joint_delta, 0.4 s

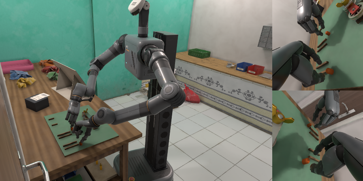R joints 44 32 -75 96 26 -29 2, 541 96 836, 42 10 -90, 14 97 18, 12, tips 17 26 123, 25 67 125, 6 44 75, -13 40 67. L joints 5 74 -48 114 9 -12 21, 511 257 836, 43 8 -90, -56 81 -19, 12, tips 17 -27 123, 25 -66 125, 6 -44 75, -13 -40 67. Torso joints 698. Base. Camera 569 1180 1511, -35 -85 -40, -93 37 3

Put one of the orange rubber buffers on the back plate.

R484483496469485520494501t500500500i500501500m500500500r500500500 L488465501469482506488501t500500500i500500500m500500500r500500500 B500500500
